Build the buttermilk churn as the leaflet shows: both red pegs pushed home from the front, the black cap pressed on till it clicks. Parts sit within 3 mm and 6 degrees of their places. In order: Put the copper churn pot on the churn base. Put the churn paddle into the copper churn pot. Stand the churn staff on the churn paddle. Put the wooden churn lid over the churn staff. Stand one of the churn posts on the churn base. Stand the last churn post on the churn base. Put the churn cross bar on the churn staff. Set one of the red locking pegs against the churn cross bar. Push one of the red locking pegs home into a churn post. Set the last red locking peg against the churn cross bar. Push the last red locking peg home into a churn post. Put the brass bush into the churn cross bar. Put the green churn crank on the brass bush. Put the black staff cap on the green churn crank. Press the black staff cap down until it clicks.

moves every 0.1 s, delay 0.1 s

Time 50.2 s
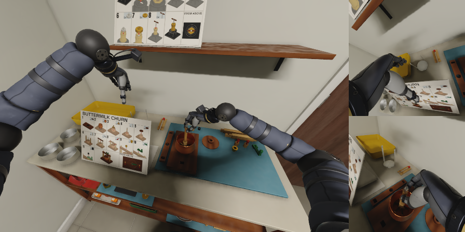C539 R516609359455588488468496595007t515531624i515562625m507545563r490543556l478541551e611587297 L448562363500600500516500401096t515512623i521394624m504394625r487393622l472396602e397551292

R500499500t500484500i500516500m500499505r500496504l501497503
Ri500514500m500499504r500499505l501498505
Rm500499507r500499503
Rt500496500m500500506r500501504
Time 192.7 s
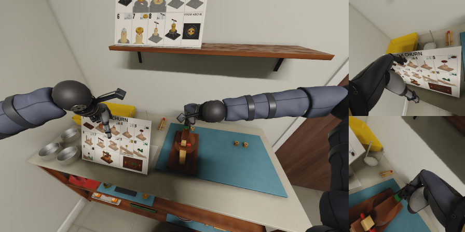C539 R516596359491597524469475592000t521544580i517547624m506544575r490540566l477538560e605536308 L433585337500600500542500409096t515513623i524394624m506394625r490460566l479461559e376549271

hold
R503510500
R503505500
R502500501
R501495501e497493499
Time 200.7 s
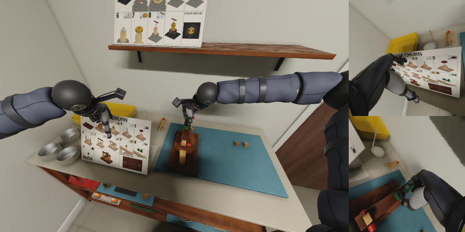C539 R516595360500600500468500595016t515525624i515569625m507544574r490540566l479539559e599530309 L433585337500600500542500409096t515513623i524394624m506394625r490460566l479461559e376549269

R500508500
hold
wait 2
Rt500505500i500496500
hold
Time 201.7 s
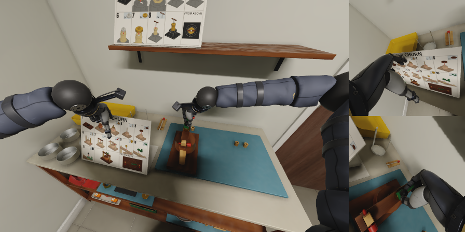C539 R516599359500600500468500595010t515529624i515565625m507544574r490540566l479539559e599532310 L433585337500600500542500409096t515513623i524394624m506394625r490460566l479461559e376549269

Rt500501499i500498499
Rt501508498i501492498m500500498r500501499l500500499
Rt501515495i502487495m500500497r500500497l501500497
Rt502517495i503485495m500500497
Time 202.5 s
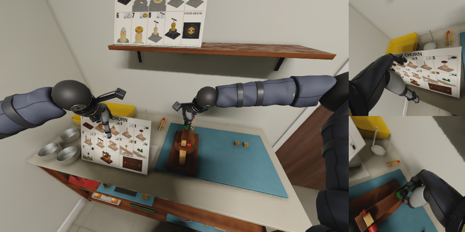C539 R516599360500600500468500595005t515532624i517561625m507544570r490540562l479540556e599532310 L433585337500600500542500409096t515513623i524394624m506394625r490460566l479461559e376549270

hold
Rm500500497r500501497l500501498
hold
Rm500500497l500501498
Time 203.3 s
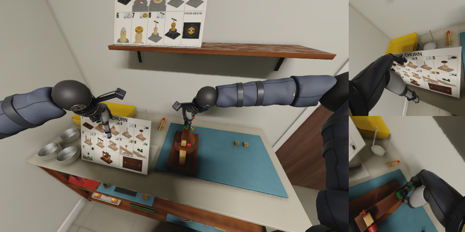C539 R516599360500600500468500595005t515532624i517561625m507545563r490541557l478542551e599532310 L433585337500600500542500409096t515513623i524394624m506394625r490460566l479461559e376549269

R501501499501500500500r499501499
R500501499502500499500
R500501499
R500501499501500500500
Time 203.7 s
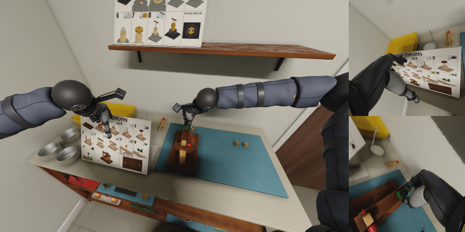C539 R516599359501600503468498595005t515532624i517561625m507545563r490542556l478542551e599532310 L433585337500600500542500409096t515513623i524394624m506394625r490460566l479461559e376549269

R501501499
R501501499501500500500
R500501500
hold
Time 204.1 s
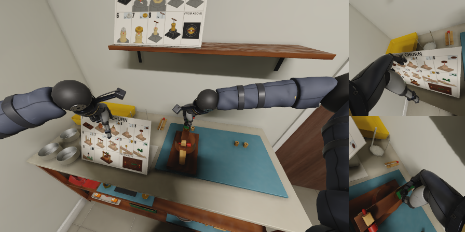C539 R516600359500600504468496595005t515533624i517561625m507545563r490542556l478542551e599532310 L433585337500600500542500409096t515513623i524394624m506394625r490460566l479461559e376549270

hold
hold
Rt501508498i500492498
Rt500499500i500499500
Rt500498500i500501500
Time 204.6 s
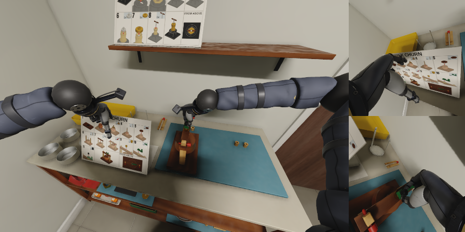C539 R516600359500600504468496595006t515532624i516561625m507545563r490542556l478542551e599532310 L433585337500600500542500409096t515513623i524394624m506394625r490460566l479461559e376549270

Rt500497500i501502500
Rt500497500i500504500
Rt500496500i500505500m500499503r500499502l500499501
Rt500496500i499505500m500499507r501497503l501498505
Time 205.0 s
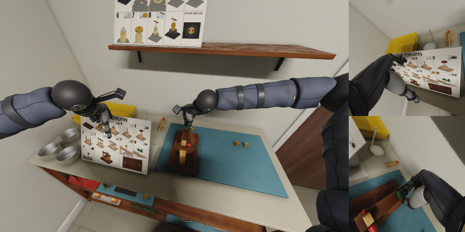C539 R516600359500600504468497595010t515529624i517564625m507545563r490542556l478542551e599533310 L433585337500600500542500409096t515513623i524394624m506394625r490460566l479461559e376549269

Ri499503500m500498507r500499506l500499503
Rm500500506r500500504l501498503
Rm499500504r500500503l501498503
Rr500500502
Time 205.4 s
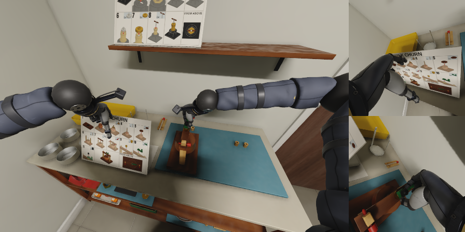C539 R516600359500600504468496595015t515526624i516569625m507543571r490540561l478540555e599533310 L433585337500600500542500409096t515513623i524394624m506394625r490460566l479461559e376549270

Rm500500502r500500502l500500502
Rr500500502
Rr500500502l500500501
R500496500r500500502l501500502
R500488500e500492497
R501485499502500501500e502491495
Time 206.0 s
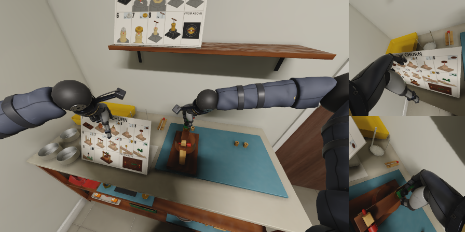C539 R516599359500600504468496595016t515525624i516569625m507543574r490540565l479538559e599532310 L433585337500600500542500409096t515513623i524394624m506394625r490460566l479461559e376549269

R501488498505500502500
R501492497507500503500
R502494497509500504500
R502496497509500504500
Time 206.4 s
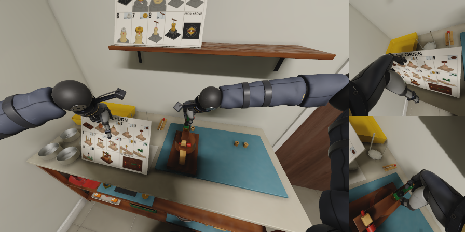C539 R516594359498599510468489594016t515525624i516569625m507543574r490540566l479539560e601530308 L433585337500600500542500409096t515513623i524394624m506394625r490460566l479461559e376549270

R501497498507500503500
R500498499505500502500
hold
hold
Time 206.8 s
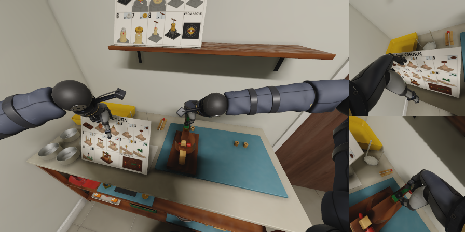C539 R516593358493597521469478592016t515525624i516569625m507543574r490540566l479539560e605533306 L433585337500600500542500409096t515513623i524394624m506394625r490460566l479461559e376549270

hold
Rt505501501i499503500m500500502
Rt528515498i500523500m499500514r500499505l500500501
Rt547534485i504551490m497529546r498509535l499500513
Rt545552469i506559479m495581544r494551554l492522540
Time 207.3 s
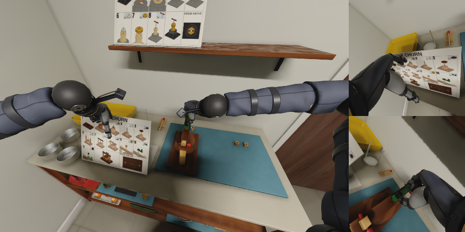C539 R516593358493597522469477592016t524528625i515576626m506543578r490540567l479539560e605533306 L433585337500600500542500409096t515513623i524394624m506394625r490460566l479461559e376549269

Rt520558457i509547474m499601513r493595530l483563537
Rt494548462i508522484m501575485r494588499l479578512
Rt486528478i505509492r499549482l486560486
Rt492509493i501499501m501507495l496525485
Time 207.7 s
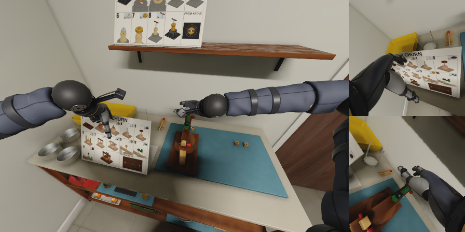C539 R516593358493597522469477592032t567593582i524638602m504640613r483624613l462595603e605533306 L433585337500600500542500409096t515513623i524394624m506394625r490460566l479461559e376549269

Rt497494506i494478518m500479513r501494504l500505495
Rt495479513i491445528m499431515r502455516l503480512
Rt485465513i492421520m501404481r505414496l512439510
Rt472457503i498432506m502425454r506417459l518424481
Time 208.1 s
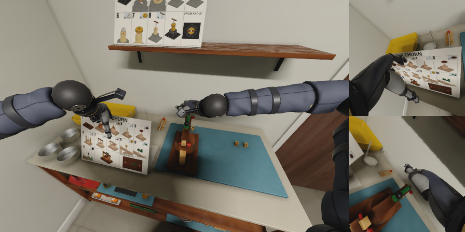C539 R516593358493597522469477592008t556595582i520617619m504618624r484622614l459615593e605533306 L433585337500600500542500409096t515513623i524394624m506394625r490460566l479461559e376549270

Rt472462494i501462497m503467455r505452452l514445462
Rt481475495i501486497m501494479r502488470l509481463
Rt491490496m500499493l503498483
Rt496498498r500500494l501500493
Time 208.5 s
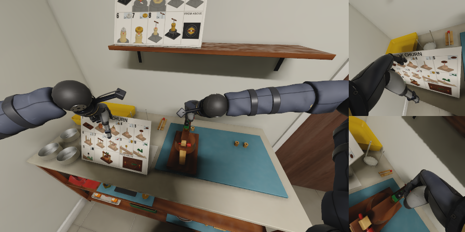C539 R516593358493597522469477592000t527548584i517552626m506544577r490540573l477539566e605533306 L433585337500600500542500409096t515513623i524394624m506394625r490460566l479461559e376549270

R500501500t498499499i500498499
R500504500t499499499
R500506500t498499498
R499506500i500499500r500500499
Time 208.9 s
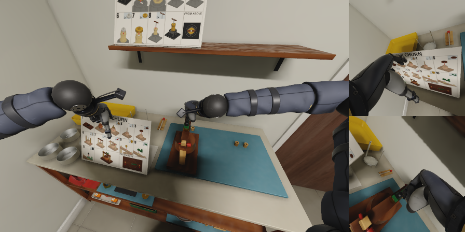C539 R517593358493597522469477592000t523545582i517548624m506543574r490540567l478539559e605533306 L433585337500600500542500409096t515513623i524394624m506394625r490460566l479461559e376549270

R499507500i500498500
R500507500i500499500
R501507500
R501510499i500502501
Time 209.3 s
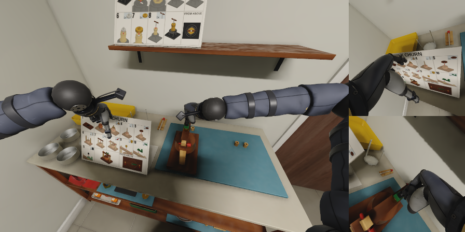C539 R516596359493597522469477592000t521544580i517547624m506543574r490540566l478539559e604535307 L433585337500600500542500409096t515513623i524394624m506394625r490460566l479461559e376549270

R501513499
R502515500e498503502
R502516500
R502516500
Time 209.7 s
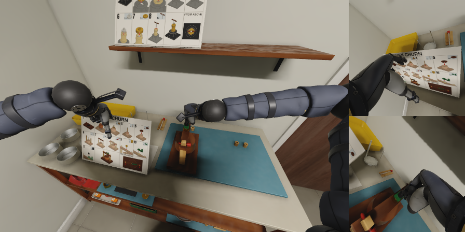C539 R516596359492597524469475592000t521544580i517548625m506543574r490540566l478539559e605535308 L433585337500600500542500409096t515513623i524394624m506394625r490460566l479461559e376549270

hold
Ri499501500
hold
hold
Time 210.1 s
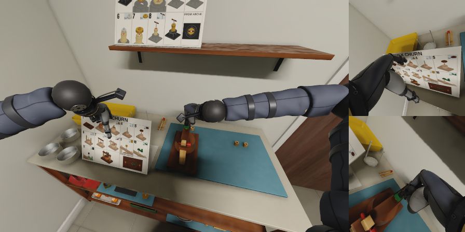C539 R516596359492597524469475592000t521544580i517548624m506543574r490540566l478539559e605535308 L433584337500600500542500409096t515513623i524394624m506394625r490460566l479461559e376549270

Ri499502501
R502513500
R503508500
R502503501i500499500
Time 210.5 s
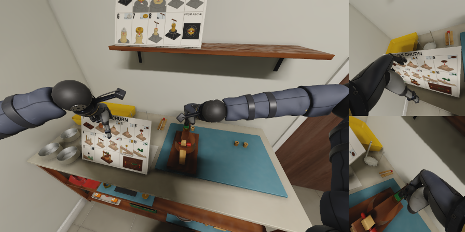C539 R516596359492597524469475592000t521544580i517550625m506543574r490540566l478539559e605535308 L433584337500600500542500409096t515513623i524394624m506394625r490460566l479461559e376549270

R502498502i500498499
R501493501
R500488500
R500490499i500502501
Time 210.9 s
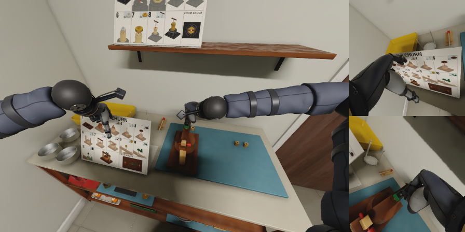C539 R516594358493597522469477592000t521544580i518546624m506543574r490540566l478539559e605534306 L433585337500600500542500409096t515513623i524394624m506394625r490460566l479461559e376549269

R500495499i500502501
hold
hold
hold
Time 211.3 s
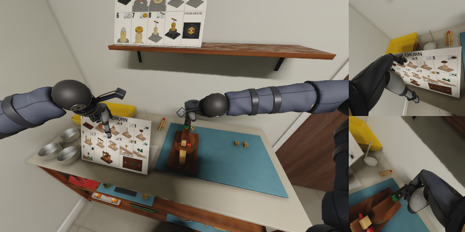C539 R516592358493597522469477592000t521544580i518548625m506543574r490540566l478539559e605533306 L433584337500600500542500409096t515513623i524394624m506394625r490460566l479461559e376549270

R500492500
R500484500e500490496
R500482500e500488495
R500485500
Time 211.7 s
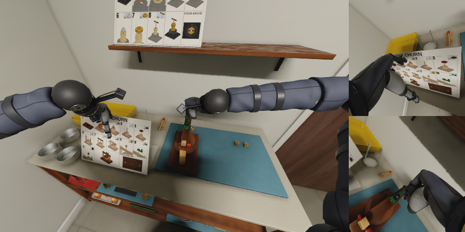C539 R517589358493597522469477592000t521544580i518548625m506543574r490540566l478539559e605531305 L433585337500600500542500409096t515513623i524394624m506394625r490460566l479461559e376549269

R500491500
hold
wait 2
Rt500500502i499503501
Rt499498518i498517504
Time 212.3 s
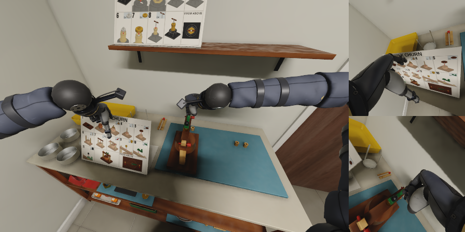C539 R516584358493597522469477592000t521544580i518548625m506543574r490540566l478539559e605529304 L433585337500600500542500409096t515513623i524394624m506394625r490460566l479461559e376549269

Rt497481538i497537503
Rt495458540i498543501
Rt496448524i500540496l501500500
Rt497464506i500527495
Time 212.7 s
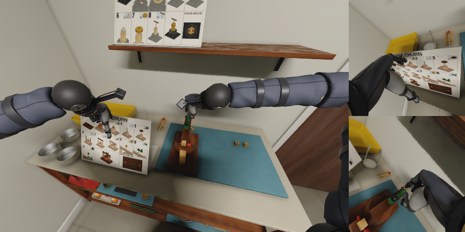C539 R516584358493597522469477592019t518527618i515579629m506543574r490540566l478539559e605529304 L433585337500600500542500409096t515513623i524394624m506394625r490460566l479461559e376549269

Rt499483498
Rt499494498
hold
Rt500510501i500492502
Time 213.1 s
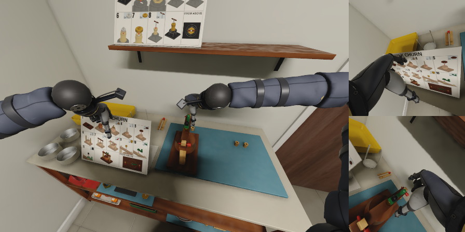C539 R516584358493597522469477592069t515490624i515605624m506543574r490540566l479539559e605529304 L433585337500600500542500409096t515513623i524394624m506394625r490460566l479461559e376549270

Rt500516501i500489502
Rt500515501i500485501
Rt500511500i500488500
Rt500513500i500490500
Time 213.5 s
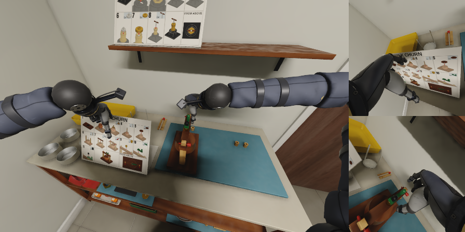C539 R516584358493597522469477592050t515503625i515594626m506543574r490540566l479539559e605529304 L433585337500600500542500409096t515513623i524394624m506394625r490460566l479461559e376549270

Rt500513500i500489500
Rt500511500i500489500
Rt500509500i500489500
Rt500498500i500498500
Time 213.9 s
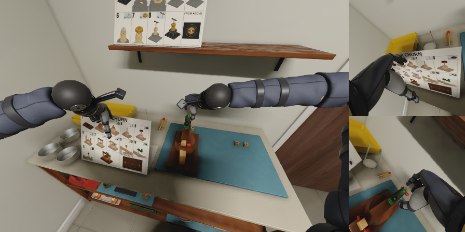C539 R516584358493597522469477592029t515518625i515579626m506543574r490540566l479539559e605529304 L433585337500600500542500409096t515513623i524394624m506394625r490460566l479461559e376549270

Rt501508498i501490498m500500499r500501499l500501499
Rt500502500i500496500m500501500r500501500l500501500
Rt500504500i500496500
Rt500504500i500496500
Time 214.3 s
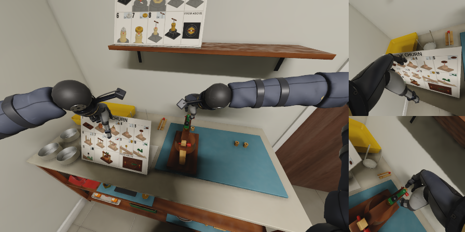C539 R516584358493597522469477592018t515524624i516570625m506543574r490541565l478539559e605529304 L433585337500600500542500409096t515513623i524394624m506394625r490460566l479461559e376549270

Rt501519495i502481495m500500498r500500498l501500498
Rt500505499i500495499m501500500r500499500l501500500
Rt500495501i499505501m500500501
hold
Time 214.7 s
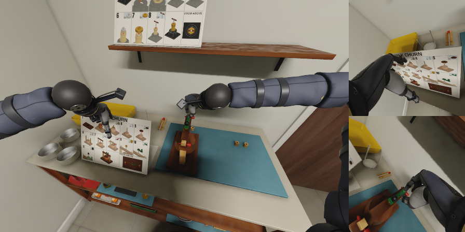C539 R516584358493597522469477592002t516534622i517559623m506544573r490541565l479540558e605529304 L433585337500600500542500409096t515513623i524394624m506394625r490460566l479461559e376549270

hold
hold
hold
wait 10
R500500500499500500500
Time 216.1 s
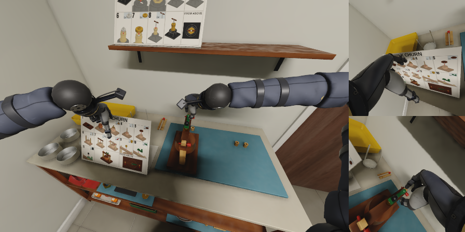C539 R516584358493597522469477592016t515525624i515568625m506544575r490540566l479539559e605529304 L433585337500600500542500409096t515513623i524394624m506394625r490460566l479461559e376549270

R500501500498500499500
R499502501497500499500
R499503502496500499500
R499503502496500499500
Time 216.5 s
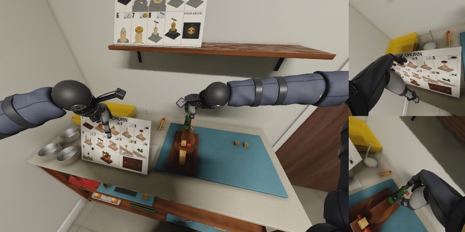C539 R516585359494598518469481593016t515525624i515568625m506544575r490540566l479539559e604528304 L433585337500600500542500409096t515513623i524394624m506394625r490460566l479461559e376549270

R500502501497500498500
R500502501497500498500
R500502501496500499500
R499503501496500499500
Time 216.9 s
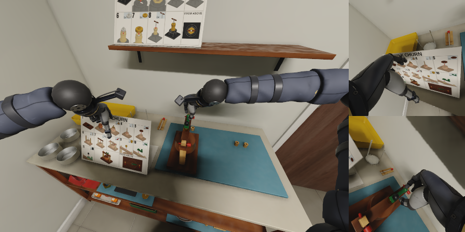C539 R516586359496599514469486594016t515525624i515568625m506544575r490540566l479539559e603528305 L433585337500600500542500409096t515513623i524394624m506394625r490460566l479461559e376549269

R499503501496500499500
R499503501497500499500
R500502501497500499500
R500502501496500499500
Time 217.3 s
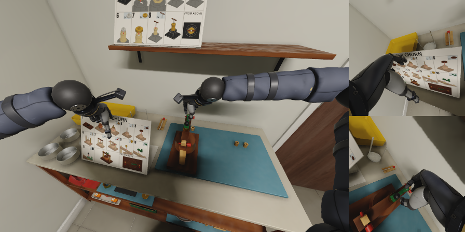C539 R516587359497600508469492595016t515525624i515568625m506544575r490540566l479539559e601527306 L433585337500600500542500409096t515513623i524394624m506394625r490460566l479461559e376549269

R499502502496500499500
R499503502497500499500
R499504501497500499500
R500506501498500499500
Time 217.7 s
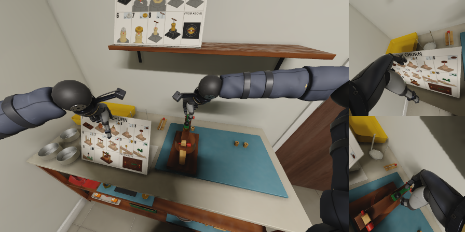C539 R516589360499600502468498595016t515525624i515568625m506544575r490540566l479539559e600527307 L433585337500600500542500409096t515513623i524394624m506394625r490460566l479461559e376549269

R500510500
R500514500
R500515500e499503502
R500515500
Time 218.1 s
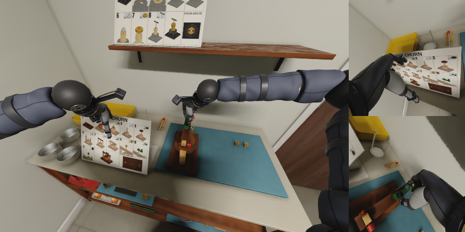C539 R516594360500600500468500595016t515525624i515568625m506544575r490540566l479539559e599529309 L433585337500600500542500409096t515513623i524394624m506394625r490460566l479461559e376549270

R500514500500500500500
R500511499
hold
R501501500
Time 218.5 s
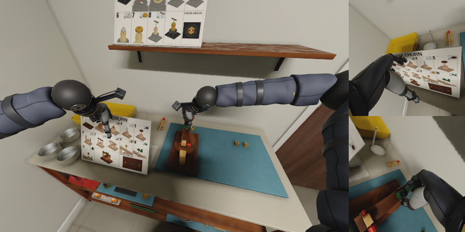C539 R516599360500600500468500595016t515525624i515568625m506544575r490540566l479539559e598531310 L433584337500600500542500409096t515513623i524394624m506394625r490460566l479461559e376549269

hold
hold
Rt500505500i500496500
hold
Rt500505500i500496500
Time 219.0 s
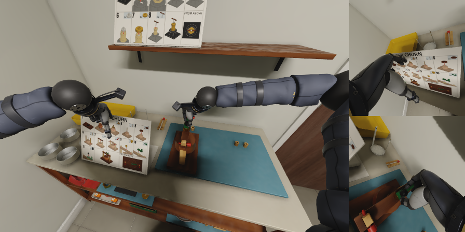C539 R516599360500600500468500595013t515527624i515567625m506544574r490540566l479539559e598531310 L433584337500600500542500409096t515513623i524394624m506394625r490460566l479461559e376549269

Rt500504500i500496500
Rt500504500i500496500
Rt499504500i500496500
Rt500502499i500498499
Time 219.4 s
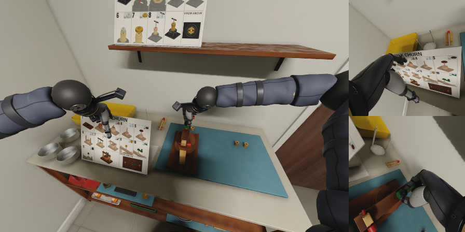C539 R516599360500600500468500595008t516531624i516563625m506544574r490540566l479539559e598531310 L433584337500600500542500409096t515513623i524394624m506394625r490460566l479461559e376549270

Rt501507498i501493498m500500498r500501498l500500499
Rt502513496i502488496m500500497r500500497l500500497
Rt501515495i502486495m500500497r500500497
Rt501515495i502486495m500500497r500500497l501500498
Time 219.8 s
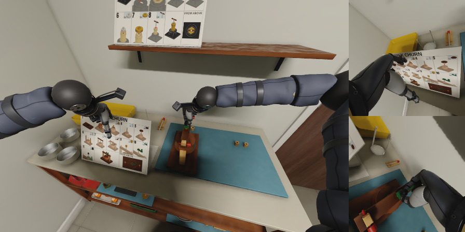C539 R516599360500600500468500595005t515532624i516561625m506544572r490540564l479540557e598531310 L433584337500600500542500409096t515513623i524394624m506394625r490460566l479461559e376549270

Rt501515495i502486495m500500497r500500497l501501498
R500499500m500500497l501501498
Rm500500497r500500497l500500498
R500499500m500500497l500500498
hold
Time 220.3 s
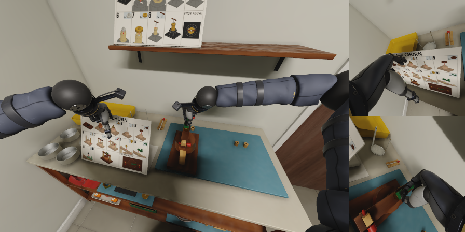C539 R516599360500600500468500595005t515533624i516561625m506544568r490540560l479540554e598531310 L433584337500600500542500409096t515513623i524394624m506394625r490460566l479461559e376549269

Rm500500497r500501498l500501498
hold
Rm500500497r500501498l500501498
hold
